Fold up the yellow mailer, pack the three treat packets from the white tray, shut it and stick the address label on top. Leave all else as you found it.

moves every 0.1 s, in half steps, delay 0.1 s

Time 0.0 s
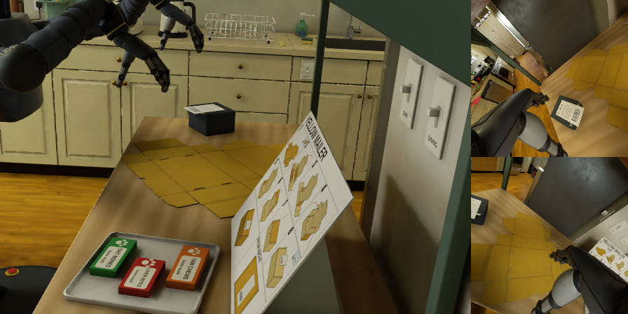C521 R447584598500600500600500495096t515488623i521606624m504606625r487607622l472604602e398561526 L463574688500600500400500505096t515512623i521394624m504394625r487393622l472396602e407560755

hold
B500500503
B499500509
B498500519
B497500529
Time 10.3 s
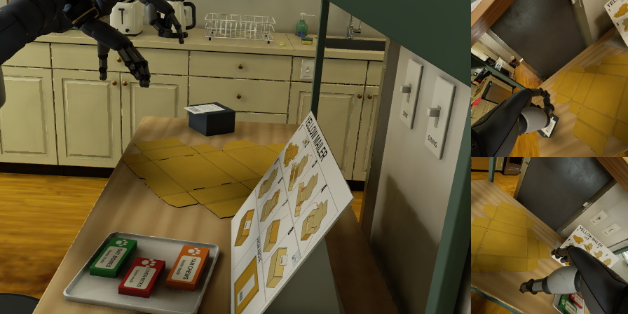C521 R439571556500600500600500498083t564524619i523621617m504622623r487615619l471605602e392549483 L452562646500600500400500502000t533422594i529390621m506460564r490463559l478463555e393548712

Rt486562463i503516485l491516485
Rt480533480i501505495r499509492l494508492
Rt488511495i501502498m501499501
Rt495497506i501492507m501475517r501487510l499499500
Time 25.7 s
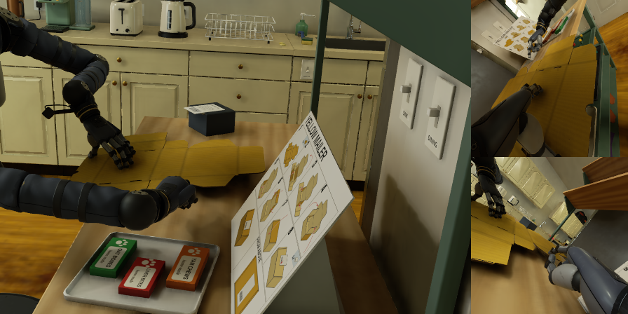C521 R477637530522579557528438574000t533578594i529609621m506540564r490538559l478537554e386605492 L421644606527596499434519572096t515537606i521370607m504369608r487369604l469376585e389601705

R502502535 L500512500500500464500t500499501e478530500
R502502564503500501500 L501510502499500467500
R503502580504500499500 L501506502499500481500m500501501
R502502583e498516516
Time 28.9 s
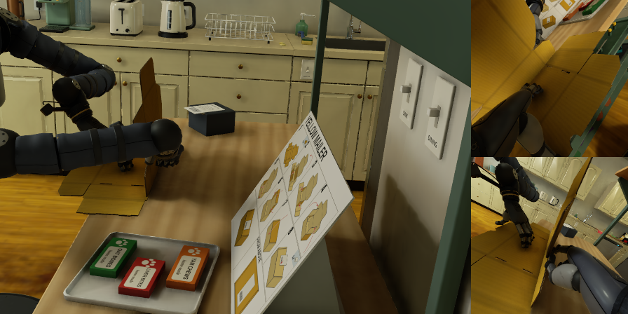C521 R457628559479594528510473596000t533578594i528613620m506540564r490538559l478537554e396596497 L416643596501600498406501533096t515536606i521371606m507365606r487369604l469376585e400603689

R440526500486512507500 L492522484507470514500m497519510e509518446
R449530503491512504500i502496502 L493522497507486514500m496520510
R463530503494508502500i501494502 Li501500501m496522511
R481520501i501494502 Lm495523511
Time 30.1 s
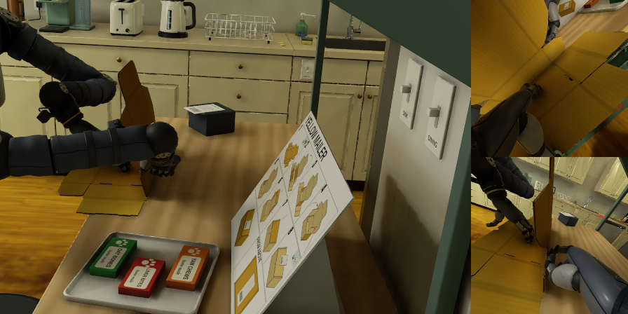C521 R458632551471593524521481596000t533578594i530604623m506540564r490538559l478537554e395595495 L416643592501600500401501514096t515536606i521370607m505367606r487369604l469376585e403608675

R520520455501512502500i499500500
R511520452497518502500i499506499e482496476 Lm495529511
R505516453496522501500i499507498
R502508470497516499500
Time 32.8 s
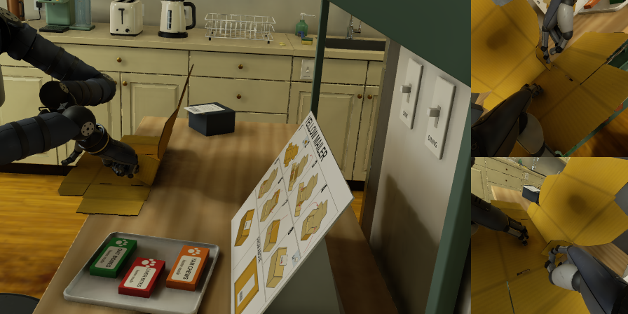C521 R438634562490597524579493561000t533578594i528608622m506540564r490538559l478537554e374595476 L416642592501600500401501514096t515536606i521371607m504369607r487369604l469376585e403607675

R524522529500506500500i501502499 L493526507
R506506506
R482490469500496500500 Lm498526511
R466478438501488502500
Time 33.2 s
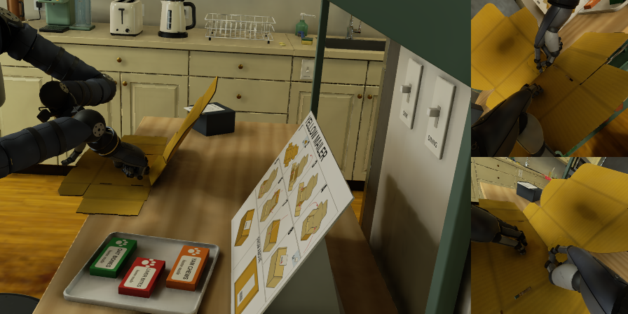C521 R441637566490596524581493559000t533578594i529610621m506540564r490538559l478537554e374596477 L416642592502600500401502514096t515536606i521371607m504369607r487369604l469376585e403607675

R476480417501484502500
R496486408502482503500
R496496408512480504500i499500501
R481502421526480507500 L494520509m498527510
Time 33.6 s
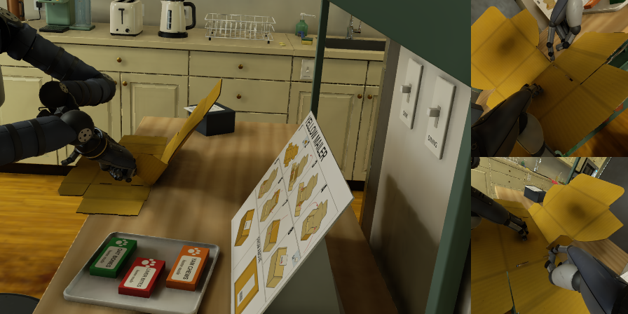C521 R436633550487596524575494566000t533578594i529610621m506540564r490538559l478537554e366589469 L416642592502600500401502514096t515536606i521371607m504368608r487369604l469376585e403607675

R458504458539494508500 L493496512504504517500
R438506498550512510500i500499500 L496472519504516517500m498527510
R425506524551520512500 L507476539502542513500m500518506
R419504537551522512500 L519488557501566509500m501501501
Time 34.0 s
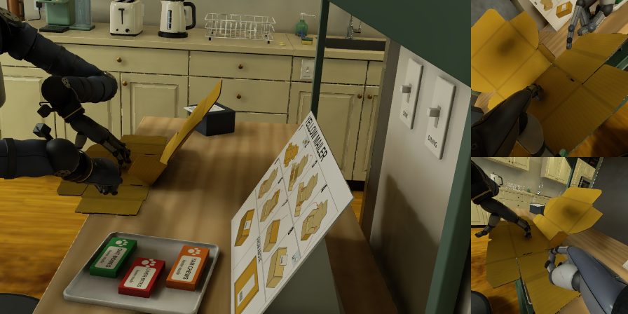C521 R428634541481585549573479565000t533578594i528610622m506540564r490538559l478537554e352586464 L415639594498600502402498520096t515536606i521371607m502390616r487369604l469376585e403605678

R420502546549520513500e444492492 L532494565502580506500m501483495e465430627
R426504552544514512500e456510498 L543496565499586503500m501479493e461422615
R439504553540510509500e460536508 L553496554497580502500m501484494e471424582
R449502553536506507500e457560519 L558496543497572502500m501490494e485440549
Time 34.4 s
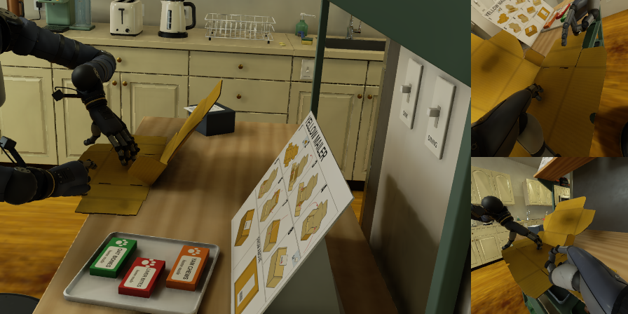C521 R409633553484558580584465542000t533578594i529610621m506540564r490538559l478537554e337587462 L423638609496600506434493574096t515536606i521371607m503377612r487369604l469376585e396588706

R451500552533504507500e448570527 L561498534498568501500
R448502552530506509500e440574536 L568508519497568499500
R445506551529506512500e427576546 L571516505497568499500
R440516550528508517500e415574557 L555532497497552499500m500499500
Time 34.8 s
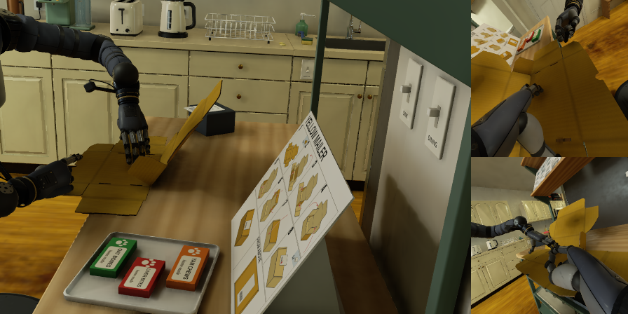C521 R398633565486536592588461529000t533578594i529610621m506540564r490538559l478537554e324603470 L437638615499600506480494598096t515536606i521371607m504370608r487369604l469376585e399583704

R435528551527510523500e406566568 L534546494499532498500
R433538547526512524500e399560582 L512538497500516500500
R438546544526512524500e400550591 L501530502506506501500
R465534526516508516500e436530562 L498526501i500501501m499504505
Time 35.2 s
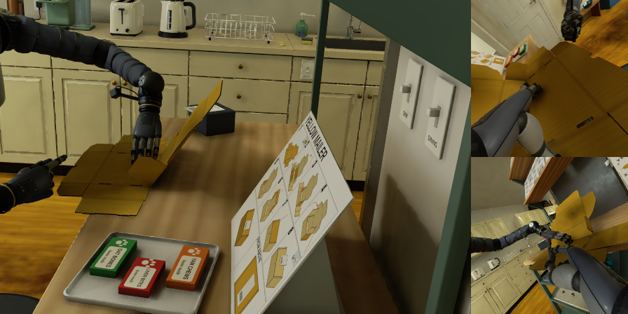C521 R383638576490514598595472514000t533578594i529610621m506540564r490538559l478537554e302616487 L444642613501600501501499600096t515536606i521369606m504366604r487369604l469376585e401586700

R490514507506502506500 Lm499505506
Lm499506507
R503500498 Li500502502
R503502501501500502500 Li500502502m499507507
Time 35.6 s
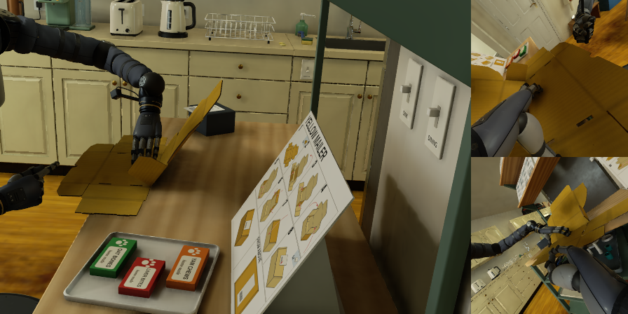C521 R380641578491509599596476510000t533578594i529610621m506540564r490538559l478537554e299617490 L444642613502600500501500600096t515537606i521369606m505367605r487369604l469376585e401586700

R502526511509504513500e483518536
R500554522520510523500e466538576 Lt499499501m499508507
R508562523519512521500e472544588 Lm498508507
R523554516512508514500e490542579 Lm498509507
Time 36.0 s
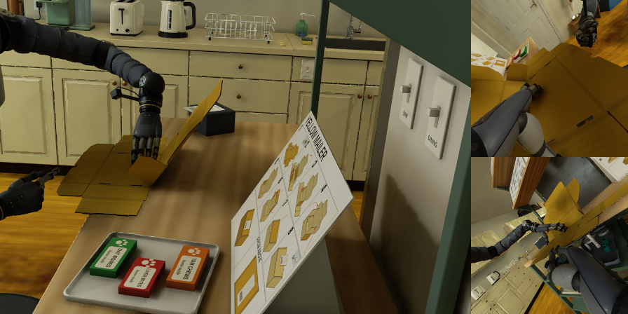C521 R380646581495501600598483505000t533578594i529610621m506540564r490538559l478537554e295621498 L444642613502600499501501600096t516537606i521370607m505367606r487369604l469376585e400586701

R543526510508506509500
R553496508508504504500 Lt499499501m498510507
R537466512506504498500 Lm498510508
R512446518502504492500 Lm498511508
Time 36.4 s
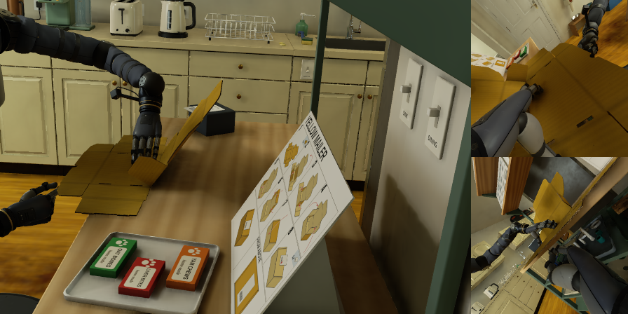C521 R387652584500492600600490499000t533578594i529610621m506540564r490538559l478537554e297629510 L444642613502600499501501600096t515537606i521370607m504367607r487369604l469376585e401586700

R511444524489502476500
R529452526472498458500
R546462529462492446500e565522478 Li501501500m498512508
R554474531456486441500i504503499e592522465
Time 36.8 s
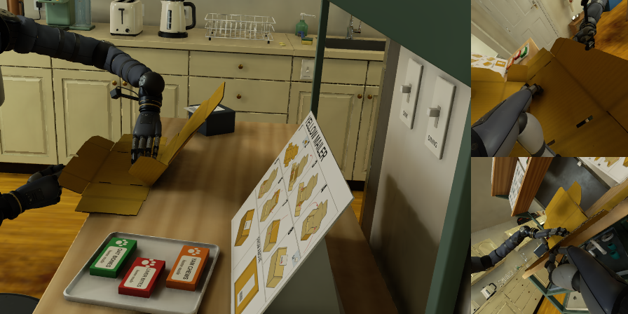C521 R391641589500501600596473500000t533578594i525607622m506540564r490538559l478537554e299630510 L444642613502600499501501600096t515537606i521371607m504368607r487369604l469376585e401586701

R558478522447480449500i504505498 Lt500499502m498512508
R554476509439478459500i504506498 Lm498513508
R550476495436476466500i503506498
R547476488436472469500i502505498e661424402
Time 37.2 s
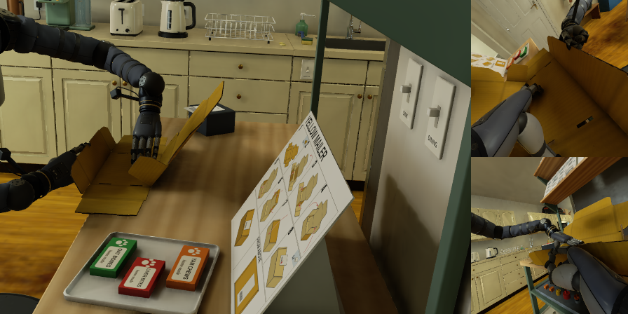C521 R401637594494540591577444530000t533578594i529607622m506540564r490538559l478537554e324630496 L444642613502600499501501600096t515536607i522371607m504368607r487369604l469376585e401586700

R553476479436468469500i499500500 Li500499500m502514508
R562476473437464470500l501500500 Lt498499500
R576478459441460470500i498498501 Lm503514508
R588480444447456471500 Lt498499500m503515508
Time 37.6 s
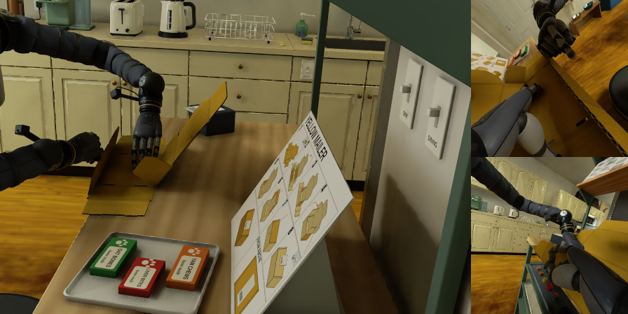C521 R411633589491579561552451570000t533578594i530611621m506540564r490538559l478537554e355617482 L444642613502600500501500600096t516536607i522370607m500368607r487369604l469376585e401586700

R585490436460460483500 Lt498499500m504515508
R575506435473468499500 Li499500499m504516508
R558522447483480504500 Lm505516508
R542532462493490504500 Li499500500
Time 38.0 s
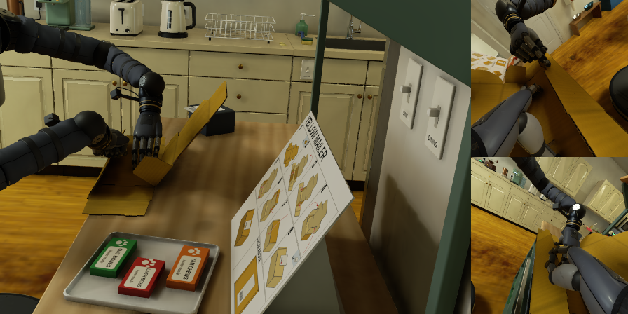C521 R428631576491594532522471593000t533578594i529610622m506540564r490538559l479537554e374608485 L444642613502600499500501600096t515536606i522370607m501368607r487369604l469376585e401586700

R524526479i498498501 Lm506516509
R512512492498500501500i496496502 Lm506517509
R507508496i495493503m500500501 Lm507517509
R505508497i495492503 Lm507518509
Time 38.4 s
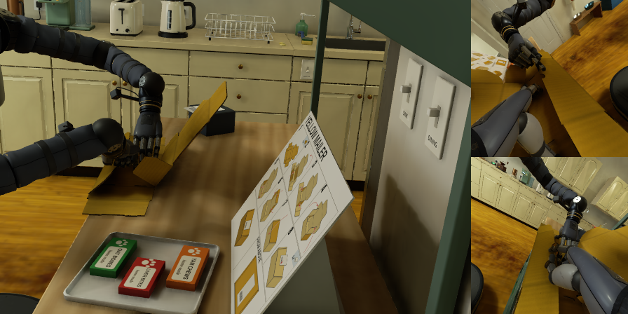C521 R433635571488595529517474595000t533578594i533616619m506540563r490538559l479537554e377608486 L445642613502600499500501600096t514536606i521370607m501368607r487369604l469376585e401586700

R504506495i494491503 Lt500499501
R494490477496500498500i494490503
R481474457493496497500i493491503 Lm507519509
R467472450492498496500i494493503
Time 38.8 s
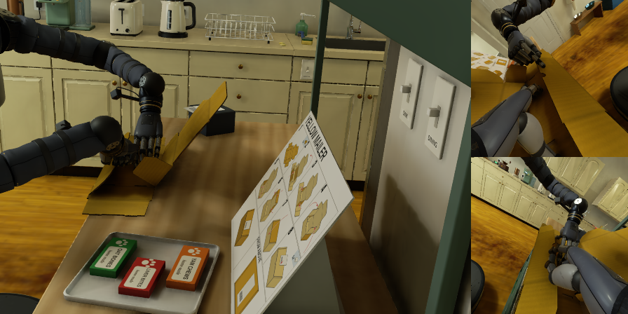C521 R431632566489596526514475596000t533578594i529609621m506540564r490538559l479537554e375606483 L445642613502600499499501600096t515536606i521370607m503368607r487369604l469376585e401586700

R455480451492502496500i496493502
R448490451492502496500 Lm506520509
R448500448494502494500i499498501
R456510445495502496500i500502500
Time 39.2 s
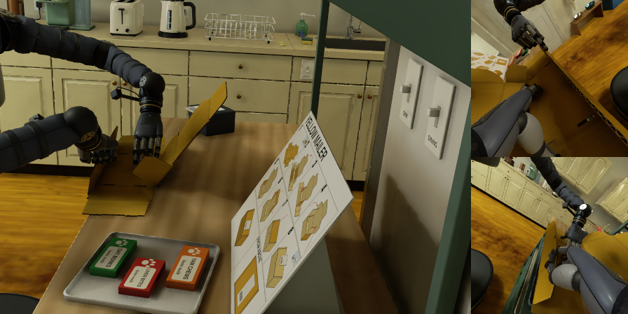C521 R420629555494598521514480597000t533578594i525603623m506540564r490538559l479537554e362599472 L445642612502600499499501600096t515536606i521370607m504368607r487369604l469376585e401586700

R467516443497504499500i500503500
R479524440498504501500i501502500 Lm507520509
R486530440499504503500i503504499
R493522461499504503500 Lm507521509
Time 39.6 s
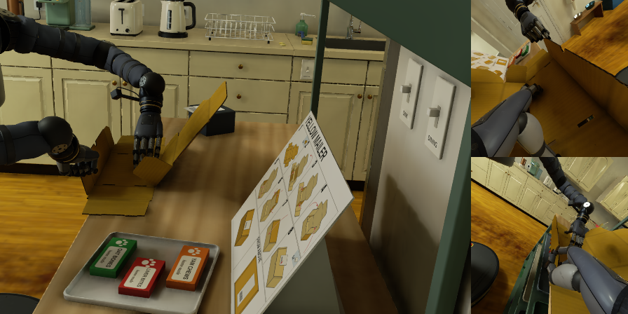C521 R415633543496598520516481597000t533578594i526606623m506540564r490538559l479537554e353592466 L445642612502600499499501600096t515536606i521370607m504369607r487369604l469376585e401586700

R500510486
hold
Ri500501499
R503500501501500502500 Lm506521510
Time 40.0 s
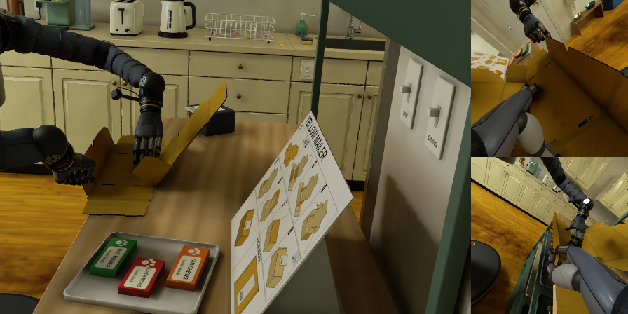C521 R414635540495598520518481597000t533578594i529609622m506540564r490538559l479537554e349590464 L445642612502600499499501600096t515536606i521370607m504369607r487369604l469376585e401586700

R514508488503502508500
R528514477505506511500
R548510485507506510500 Lt500499501m506522510
R564500503507504507500e549534527
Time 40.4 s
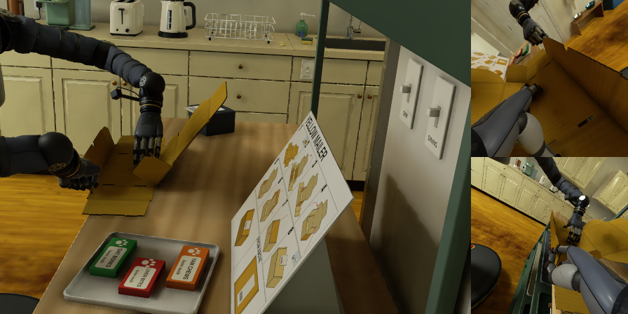C521 R418636537490597523521480596000t533578594i529610621m506540564r490538559l479537554e351592465 L445642612502600499499501600096t515536606i521370607m504369608r487369604l469376585e401586700

R567498525509504506500e558536533
R559500542511504505500e553536536
R539504558509504503500
R520504566508502502500i500501500
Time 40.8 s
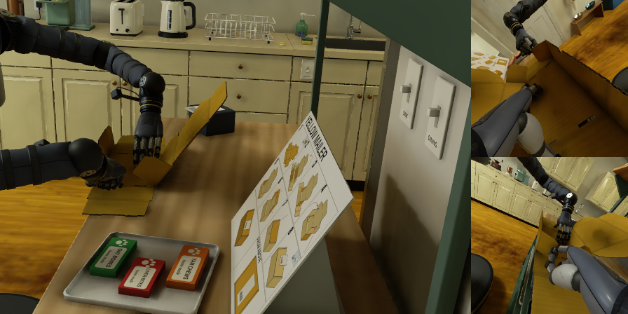C521 R431636543487594531524473593000t533578594i529609621m506540564r490538559l479537554e362600473 L445642612502600499499501600096t515536606i521370607m504369608r487369604l469376585e401586700

R501510569507502503500i500501500
R486518569506502501500
R470526559506502501500i500502500
R461528546506502501500
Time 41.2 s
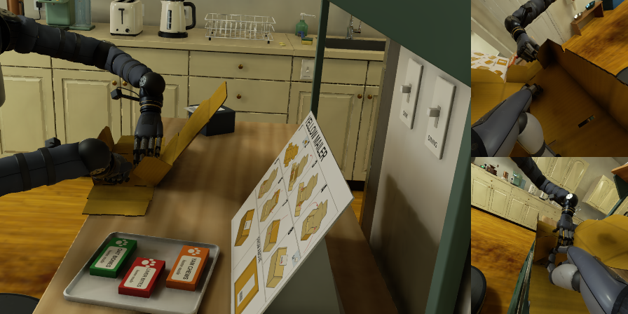C521 R428640560485592536526469591000t533578594i528610622m506540564r490538559l479537554e365607479 L445642612502600499499501600096t515536606i521370607m504369608r487369604l469376585e401586700

R475518527
R494506506i501502499
R525494476497500499500 Lm505522509
R548482446494498499500
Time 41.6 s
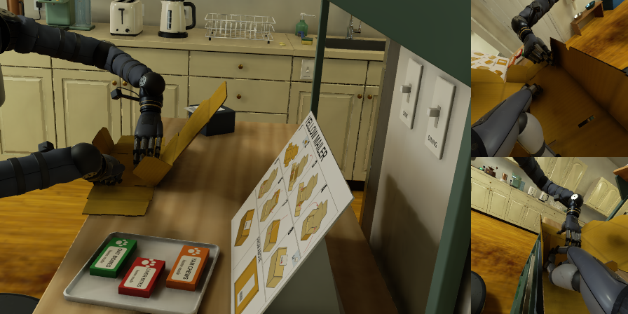C521 R426642562486592537527468591000t533578594i529612621m506540564r490538559l479537554e363608479 L445642612502600499499501600096t515536606i521370607m504369608r487369604l469376585e401586700

R541478424492498498500
R518478416489502498500i500497501
R498458432479524502500e471440452
R490432456470550508500
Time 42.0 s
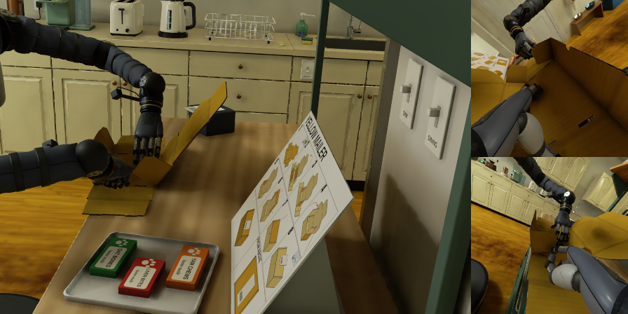C521 R432635544488595528533477592000t533578594i529611621m506540564r490538559l479537554e362599473 L445642612502600499499501600096t515536606i521370607m504370608r487369604l469376585e401586700

R499402484465560512500
R514382503466560511500 Lm505522510
R516414506477542506500
R507466503492518503500
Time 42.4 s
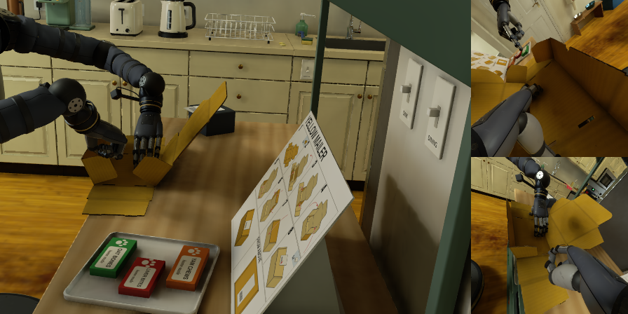C521 R433614542490599510568499574000t533578594i529610622m506540564r490538559l479537554e365586468 L445642612502600499499501600096t515536606i521370607m504369608r487369604l469376585e401586700

R503496501499504503500
hold
hold
Rt500496505i499500500m500499502 Lt501499501
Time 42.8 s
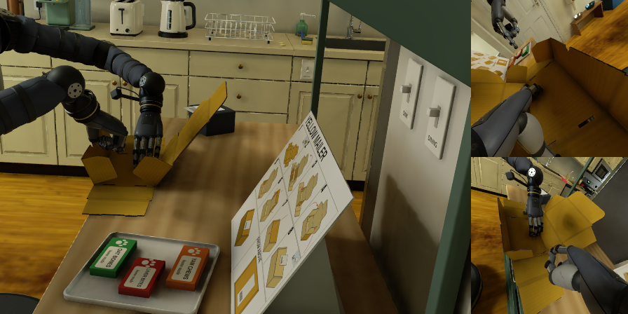C521 R433613541490599510569500572000t533578594i529610622m506540564r490538559l479537554e365586468 L445642612502600499499501600096t515536606i521370607m504369608r487369604l469376585e401586700

R501502502t498478520i498498501m500497517r500500501
Rt492448531i496497502m500519548r500500502l500500501
Rt486424525i496496503m500549557r500501505l500501503 Lm506522509
Rt487438512i497497502m501561542l501500503
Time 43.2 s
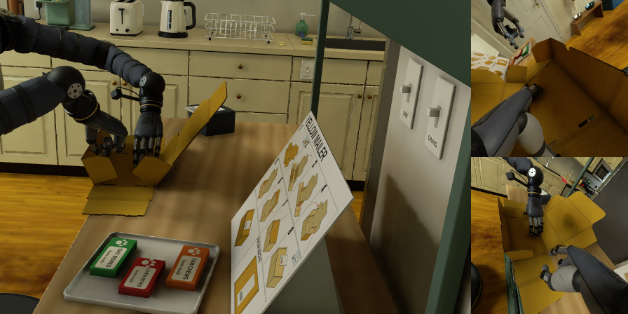C521 R433613542490599510569500572015t529546620i526608623m505544598r490538560l478537555e365586468 L445642612502600499500501600096t515536606i521370607m504370608r487369604l469376585e401586700

Rt489456498i498498501m501545515l500501504
Rm501527501l500501503
Rr500501501
Rr500501501
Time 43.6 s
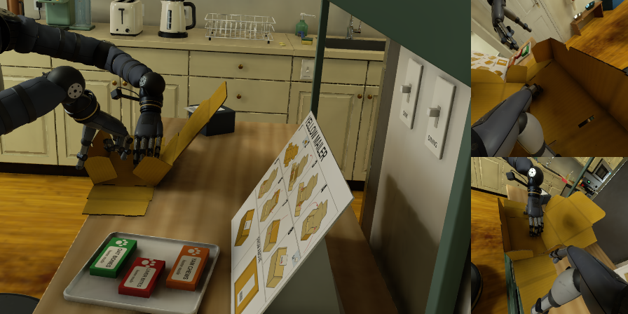C521 R433613542489599510569500573096t516490624i524606624m506603626r490539564l478538559e365586468 L445642612502600499499501600096t515536606i521370607m504370608r487369604l469376585e401586700

Rr500501501
Rr500501501
R502500503r500501501 L489528509t500500501
R508500533494504499500 L491504508515502504500
R516498571489510498500 L491474508515498504500
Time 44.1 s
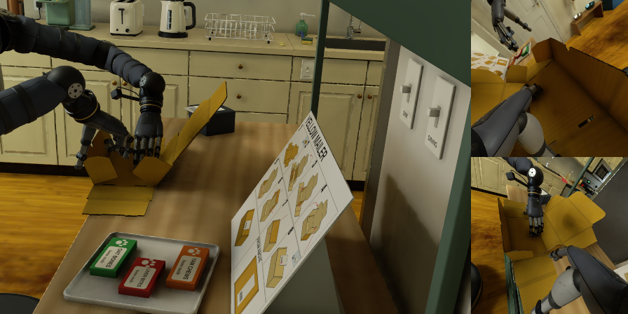C521 R433613542490599509569501572096t516488623i524606624m507607626r490540565l478539560e365586468 L445642612502600499499501600096t515536607i521370607m505370609r487369604l469376585e401586700

R518496591485514496500 L490458524512490504500m503517506
R515496594485516496500 L483450543507480503500t500500499m501503501
R509498588487516494500 L472452569502476503500m498487496
R505502583488514496500 L468460596499472506500m497484494
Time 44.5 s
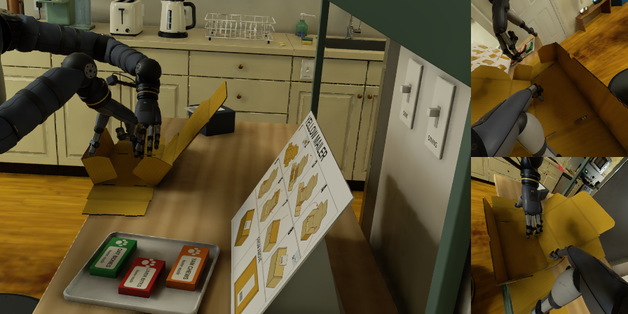C521 R437613563493600499578506563096t516488623i524606624m507607626r490540566l478539560e385592483 L441631622498600504486496599096t515536606i521370607m508387616r487369604l469376585e396579709

R506518585492514498500 L468472603496464508500m497486495
R507536587496514501500 L474482597492454510500m497490495
R503554570498512501500 L484490590491448511500
R500564543500510500500 L491494583491446511500
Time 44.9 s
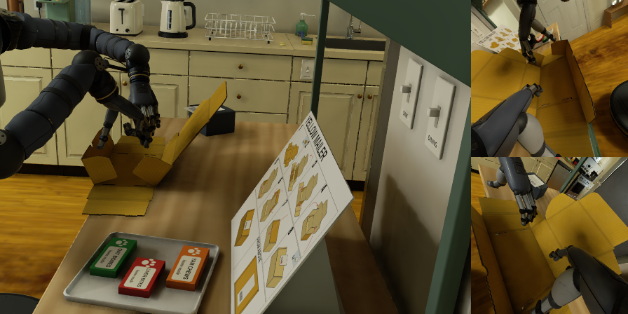C521 R438620581492600495583509554096t516488623i524606624m507607626r490540566l478539560e396598498 L435627643492600496455500589096t515536606i521370607m504371609r487369604l469376585e376575725

R499574520 L495498554494464509500
R499580506 L498498518m500500499
R499574498 L501500502501498502500
R501560497
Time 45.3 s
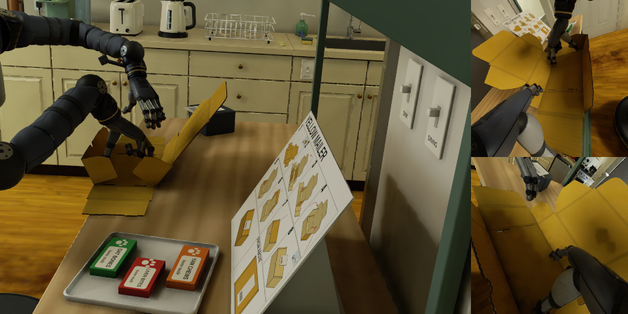C521 R438634583492600495585509552096t516488623i524606624m507607626r490540566l478539560e393604500 L434626650489599492441500581096t515536606i521370607m504370608r487369604l469376585e369573729

R499538498e492506496
Re496504498 Le503494501
Rm500501502
R501530497496500512500
